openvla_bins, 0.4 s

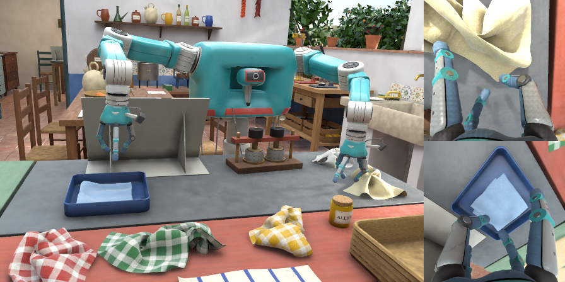R -272 22 1023, -10 96 26, -96 -3 -26, 26, tips 0 -20 123, 78 0 121, 0 19 123, -75 0 122. L 450 117 1182, -3 96 27, 68 22 -70, 26, tips 0 20 123, 90 0 114, 0 -20 123, -96 0 108. Base. Camera 452, 4 -96 -26

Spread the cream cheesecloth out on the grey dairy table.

128 128 128 128 128 128 52 128 128 128 128 128 128 128 128 128 128 128 128 128 135 129 128 128 128 53 128 128 128 128 128 128 128 128 128 128 128 128 128 128 128
